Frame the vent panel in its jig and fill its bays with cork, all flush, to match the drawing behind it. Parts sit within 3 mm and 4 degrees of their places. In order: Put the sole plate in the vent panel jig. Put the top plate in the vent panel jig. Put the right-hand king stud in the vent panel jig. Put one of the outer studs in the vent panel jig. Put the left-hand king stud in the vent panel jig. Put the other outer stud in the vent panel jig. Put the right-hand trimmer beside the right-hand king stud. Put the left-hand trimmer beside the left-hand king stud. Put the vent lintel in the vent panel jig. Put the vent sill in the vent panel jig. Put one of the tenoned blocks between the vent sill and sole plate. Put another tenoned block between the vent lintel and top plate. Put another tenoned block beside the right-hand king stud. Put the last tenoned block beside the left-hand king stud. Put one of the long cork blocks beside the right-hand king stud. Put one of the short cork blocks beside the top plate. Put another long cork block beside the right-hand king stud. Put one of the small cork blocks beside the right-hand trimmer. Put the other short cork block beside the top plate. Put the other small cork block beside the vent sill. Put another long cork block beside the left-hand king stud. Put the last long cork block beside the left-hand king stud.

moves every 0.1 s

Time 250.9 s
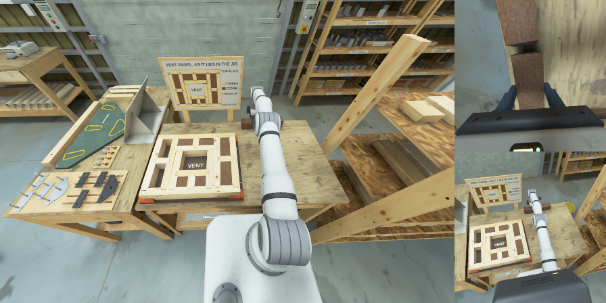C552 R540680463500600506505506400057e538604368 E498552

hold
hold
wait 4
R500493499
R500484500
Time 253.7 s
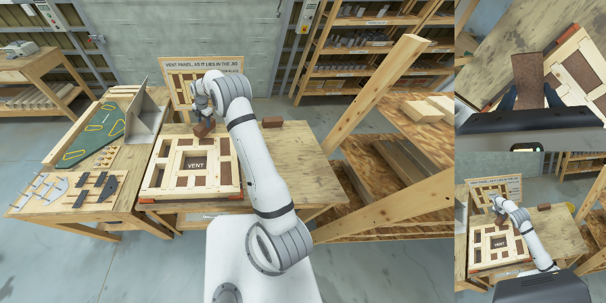C552 R462653422497600503581504442056e500557344 E498552

R448499475500483501500
R449499475500483501500
R449499475500483500500
R448500475500483500500
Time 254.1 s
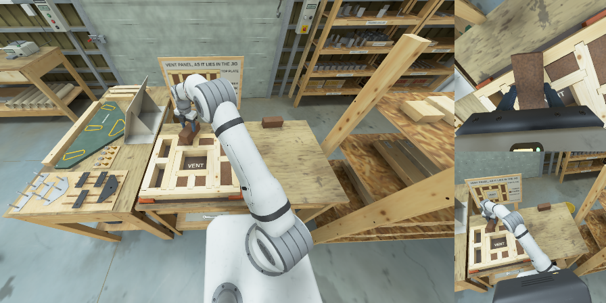C552 R439652411496600502594504466056e490558339 E498552

R448500475500483500500
R448500475500483501500
R449499475500483501500
R450501475500483501500
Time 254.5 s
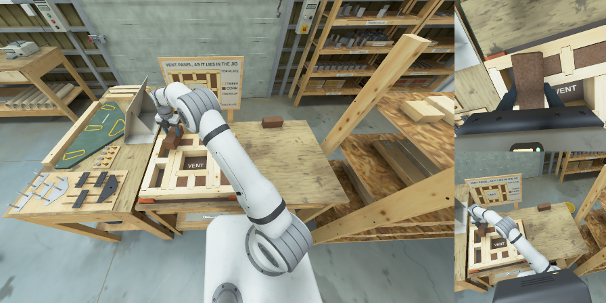C552 R418652400496600501599504489056e479562334 E498552

R456504479500485501500
R464507483500488501500
R477509489500492500500
R488509494500496500500
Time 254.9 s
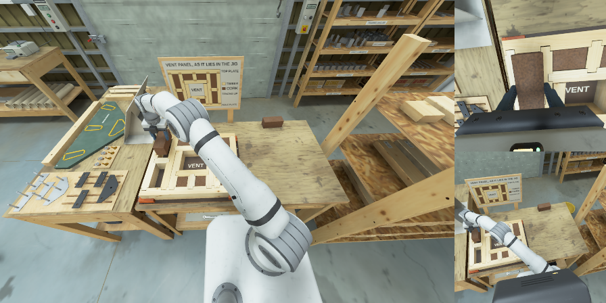C552 R406655394495600501600505504056e471568332 E498552

R496506498
hold
hold
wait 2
R501504499
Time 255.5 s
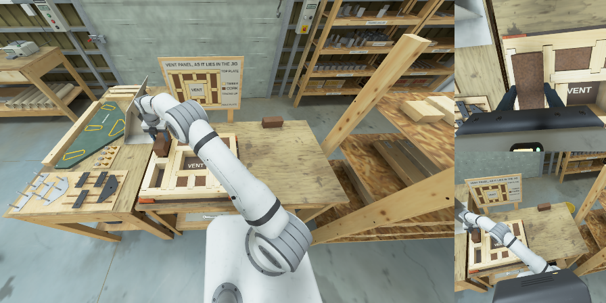C552 R404657394495600501600505505056e470570332 E498552

R501508499501500501500
R500510499
R500508500
R500508500
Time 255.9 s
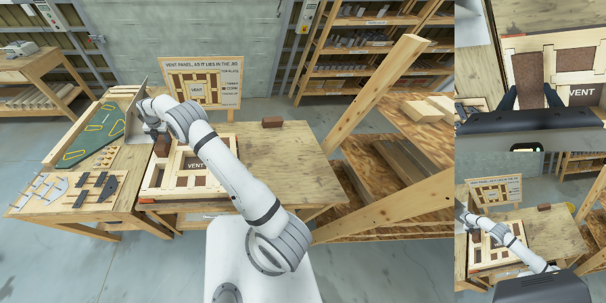C552 R404660394494600501600506505056e470570332 E498552

R500507500
hold
R500503500
hold
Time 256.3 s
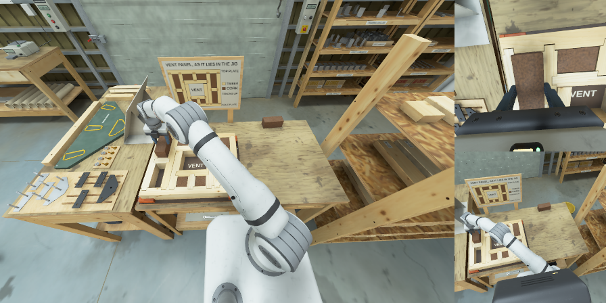C552 R405662393494600501600506505056e470571332 E498552

hold
hold
hold
R500507500
R500514500
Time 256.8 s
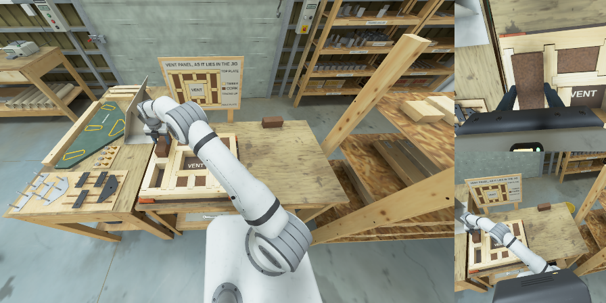C552 R404663394494600501600506505056e470571332 E498552

R500520500
R500519500
R501516500
R501512500499499500511
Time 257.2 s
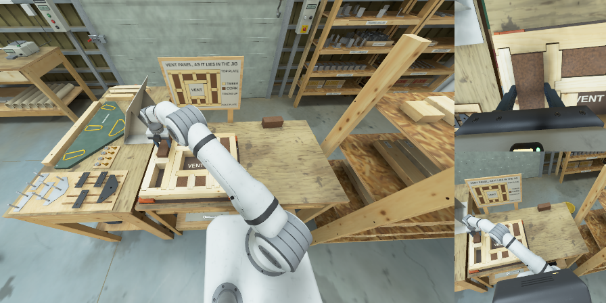C552 R404671394494600501600506505056e469575333 E498552

R501507500
R500503500500500500500
hold
hold
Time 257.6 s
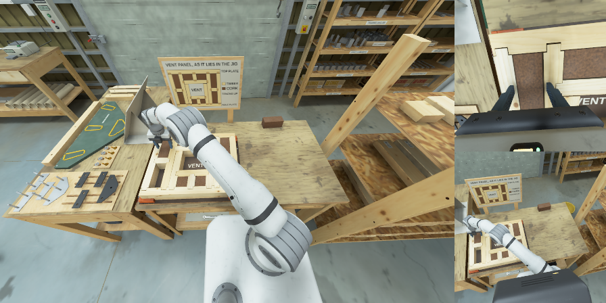C552 R405672394494600501600506505067e468576334 E498552

hold
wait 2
R502493501500501500504
R507486502500502500500
R522482509500505500500
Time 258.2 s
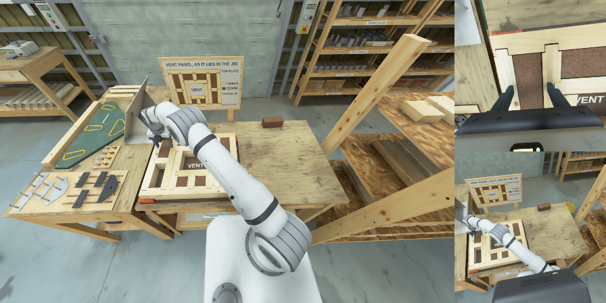C552 R406670394494600501600506504071e470574334 E498552

R538485515501509500500
R550491520501512499500
R554496520501513499500
R555499521501514499500
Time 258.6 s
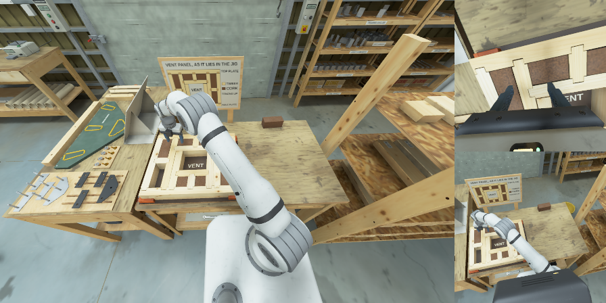C552 R423666401495600503599505489071e479565336 E498552

R555499522501514499500
R555500522502514499500
R555500521502513500500
R555500521502513500500
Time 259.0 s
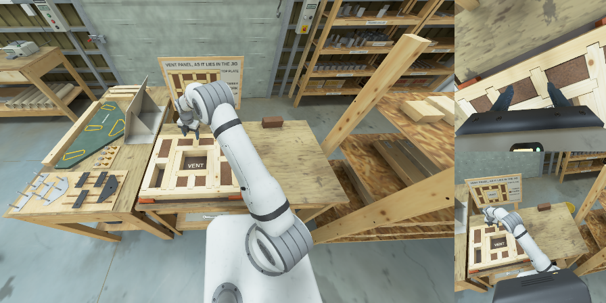C552 R446666410496600506595505471071e490559340 E498552

R555499522501514500500
R554499522501514499500
R555500521502514499500
R555500521502513500500
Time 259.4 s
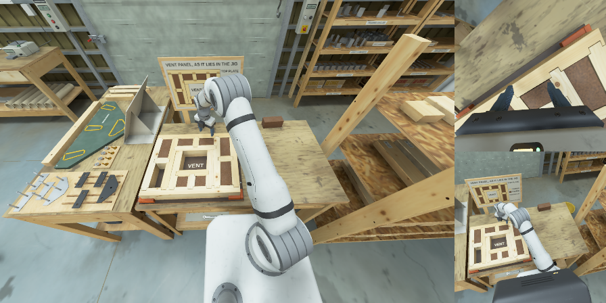C552 R465666418498600508589506455071e501557344 E498552

R555499521502513500500
R555499522502514500500
R555500522502514500500
R555500521502514500500
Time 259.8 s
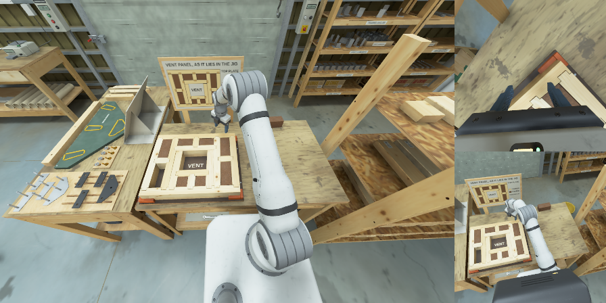C552 R490666429499599511577508437071e512556348 E498552

R555500521502513500500
R555500522502513500500
R555500522502514501500
R555500521502514501500
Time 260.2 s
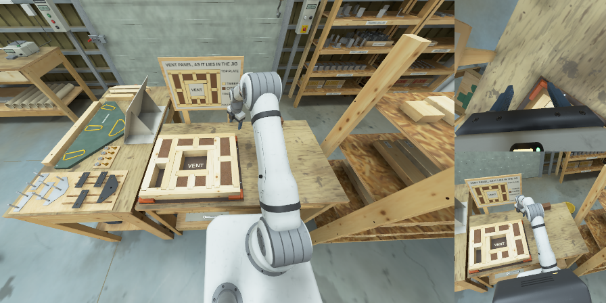C552 R512666438500599513564510424071e523559352 E498552

R555499521503513501500
R554499522503513500500
R555500522502514501500
R555500522502514501500
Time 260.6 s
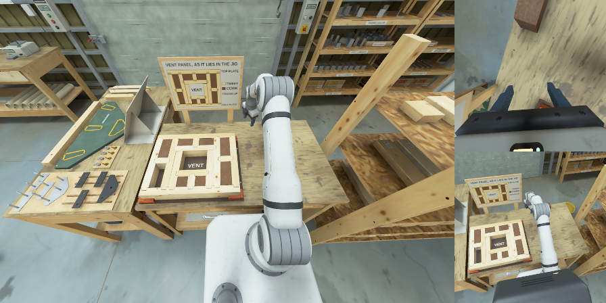C552 R534666447502599516548513413071e534564356 E498552

R555500521503513501500
R554500521503513501500
R555500522503514501500
R555501522502514501500
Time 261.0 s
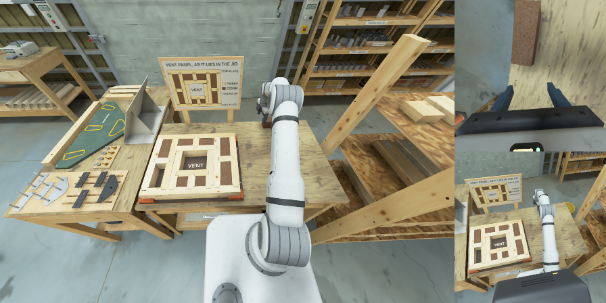C552 R557666456503598519530517406071e545573360 E498552

R554502521503513501500
R547506518503511501500
R539510515502509501500
R524512510501506501500
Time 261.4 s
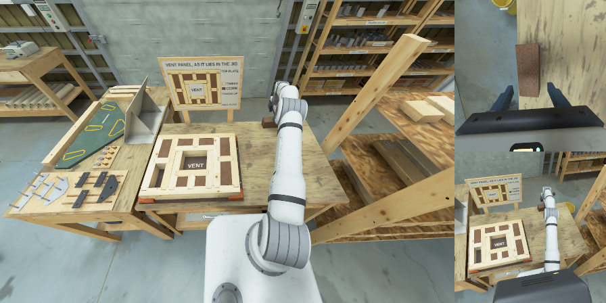C552 R576668464504598521514520403071e555587363 E498552

R512511505501503500500
R503506501
hold
R500500500
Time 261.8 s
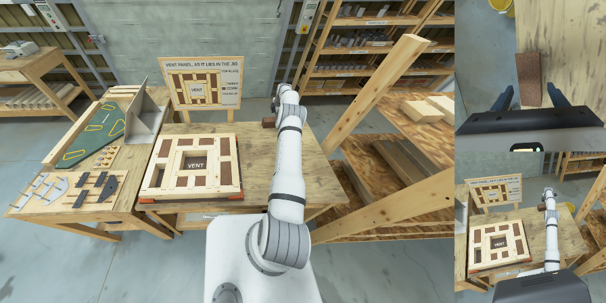C552 R579671465505597522512521403071e557592364 E498552

hold
hold
R500507501
R501515503
R501521504
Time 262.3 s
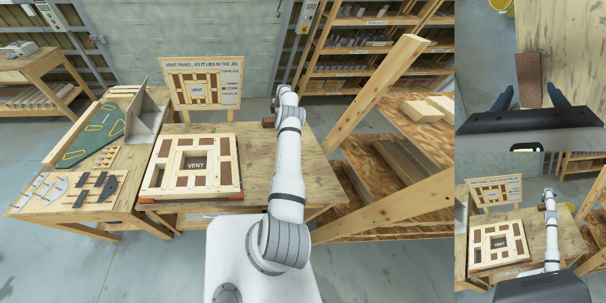C552 R579674466505597522512521403071e557595365 E498552

R501520505
R501518504
R501516503
R500511502
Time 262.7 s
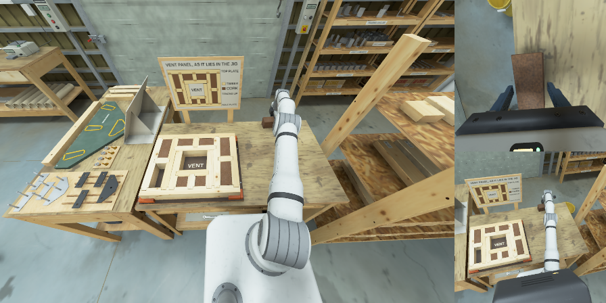C552 R580681467505597522512521403071e557605366 E498552

R500504501
hold
R500499500500500500474
hold
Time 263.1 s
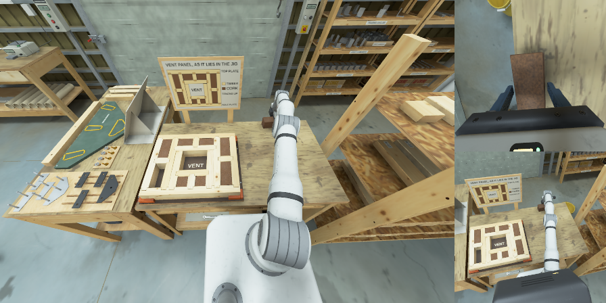C552 R580683468505597522512521403071e557607366 E498552

hold
hold
hold
hold
